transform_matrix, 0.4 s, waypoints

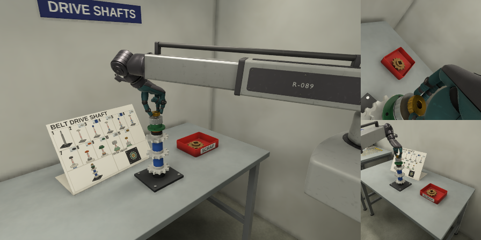R 673 313 307, -11 -5 -99, 19 -98 3, 29, tips 14 26 122, 25 69 123, 6 70 123, -8 29 64, -17 31 56. Base. Camera -82 680 560, 79 -51 -33, -55 -84 -1
matrix: 0.975 0.193 -0.112 0.673 0.188 -0.981 -0.049 0.313 -0.119 0.027 -0.993 0.307; gripper: 0.029; thumb: 0.014 0.026 0.122; index: 0.025 0.069 0.123; middle: 0.006 0.070 0.123; ring: -0.008 0.029 0.064; little: -0.017 0.031 0.056
base: 0.000 0.000 0.000

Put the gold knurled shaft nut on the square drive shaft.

matrix: 0.961 0.254 -0.109 0.672 0.249 -0.967 -0.054 0.313 -0.119 0.024 -0.993 0.306; gripper: 0.033; thumb: 0.014 0.022 0.122; index: 0.025 0.071 0.123; middle: 0.007 0.073 0.122; ring: -0.008 0.029 0.065; little: -0.016 0.031 0.056
